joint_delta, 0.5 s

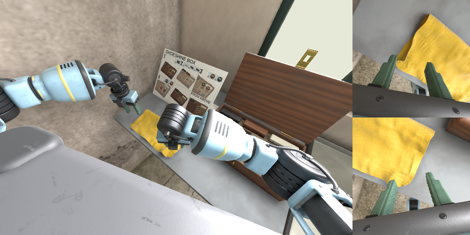R joints 84 -5 -81 91 -128 98 74, 401 122 80, 18 5 -98, 26 -97 0, 50. L joints 95 65 -85 98 -96 73 37, 500 376 85, 10 -10 -99, 6 -99 11, 49. Torso joints 452. Base. Head 20 50. Camera 159 27 562, 60 22 -77, 34 -94 0

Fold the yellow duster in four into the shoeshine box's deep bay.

R510462546368569526729500 L541417465417494567260500 B500500500
